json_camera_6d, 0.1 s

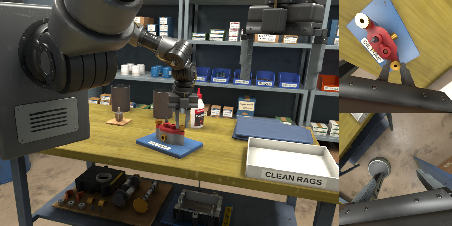R 188 -63 504, -3 96 28, 71 22 -67, 110. L 48 46 1101, -3 96 28, 100 0 9, 26. Camera 1422, 3 -96 -28
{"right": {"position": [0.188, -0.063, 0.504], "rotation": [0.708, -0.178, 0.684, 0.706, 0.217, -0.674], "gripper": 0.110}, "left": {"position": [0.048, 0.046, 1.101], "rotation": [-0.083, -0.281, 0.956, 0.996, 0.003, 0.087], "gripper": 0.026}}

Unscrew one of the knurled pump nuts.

{"right": {"position": [0.189, -0.063, 0.504], "rotation": [0.708, -0.178, 0.684, 0.706, 0.218, -0.674], "gripper": 0.110}, "left": {"position": [0.049, 0.046, 1.101], "rotation": [-0.555, -0.247, 0.794, 0.831, -0.132, 0.540], "gripper": 0.000}}
